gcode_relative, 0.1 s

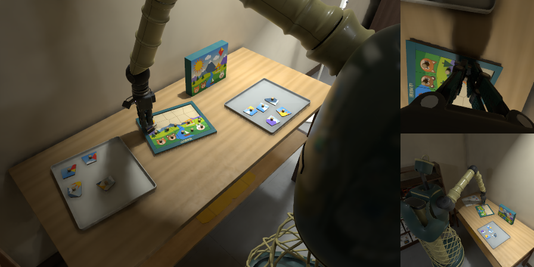R 764 -348 60, 0 0 -100, 68 -74 0, 10. Base. Camera 307 462 859, 19 -69 -69, -96 -27 0

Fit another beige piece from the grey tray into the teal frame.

G91 G1 X0.0 Y0.2 Z-2.8 A0.0 B0.0 C0.3 S0.0
